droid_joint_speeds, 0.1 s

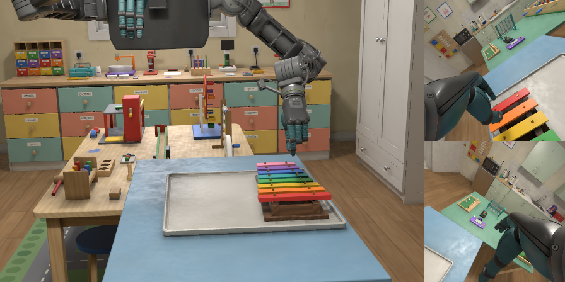R joints 90 20 -71 86 56 -91 60, 625 -28 498, 0 0 -100, 100 0 0, 96, tips 15 -12 123, 21 106 124, 4 106 125, -13 107 122. L joints 4 50 -15 110 34 -62 28, 522 352 178, 1 -1 -100, -100 0 -1, 18, tips 15 -24 124, 15 -70 126, 7 -44 74, -10 -40 66. Torso joints 455. Camera 1924 67 555, -97 5 -24, 6 100 -2

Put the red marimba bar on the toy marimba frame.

done
